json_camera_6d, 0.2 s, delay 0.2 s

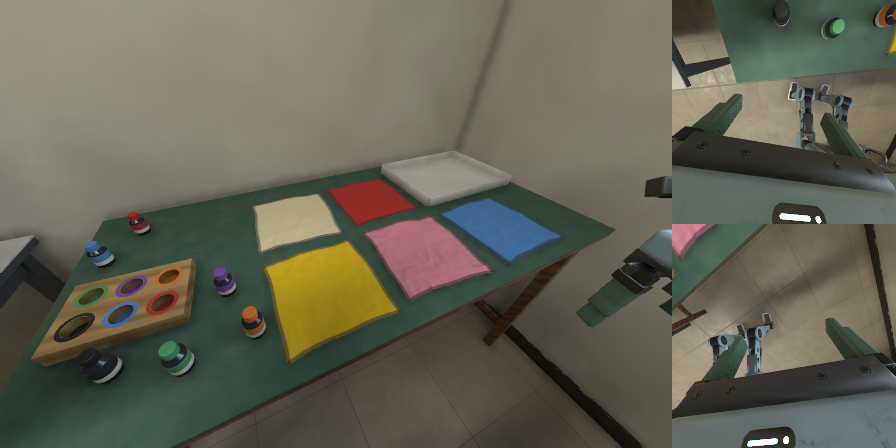R 381 111 289, 0 78 62, 100 -5 6, 110. L -344 155 151, 0 79 62, 100 -5 7, 110. Base. Head -5 38. Camera 451, 0 -79 -62
{"right": {"position": [0.381, 0.111, 0.289], "rotation": [-0.078, -0.623, 0.779, 0.997, -0.048, 0.062], "gripper": 0.110}, "left": {"position": [-0.344, 0.155, 0.151], "rotation": [-0.087, -0.615, 0.784, 0.996, -0.054, 0.068], "gripper": 0.110}, "base": [0.000, 0.000, 0.000], "head": [-0.087, 0.665]}

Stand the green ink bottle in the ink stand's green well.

{"right": {"position": [0.381, 0.111, 0.289], "rotation": [-0.078, -0.622, 0.779, 0.997, -0.048, 0.062], "gripper": 0.110}, "left": {"position": [-0.344, 0.154, 0.151], "rotation": [-0.087, -0.614, 0.784, 0.996, -0.054, 0.068], "gripper": 0.110}, "base": [0.035, -0.063, 0.001], "head": [-0.087, 0.665]}
